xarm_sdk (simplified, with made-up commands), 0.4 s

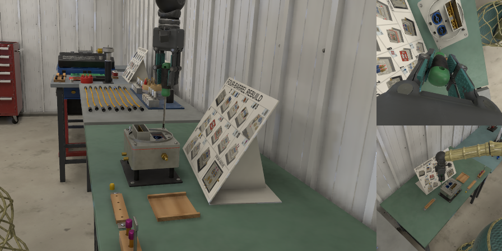R 696 194 268, -1 0 -100, -98 19 0, 31. Base. Camera 1010 -857 413, -21 94 -26, 97 24 6
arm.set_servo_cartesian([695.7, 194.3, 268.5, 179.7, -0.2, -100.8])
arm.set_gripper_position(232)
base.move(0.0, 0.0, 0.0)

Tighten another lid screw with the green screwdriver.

arm.set_servo_cartesian([694.8, 195.8, 271.1, 179.7, -0.5, -88.9])
arm.set_gripper_position(0)
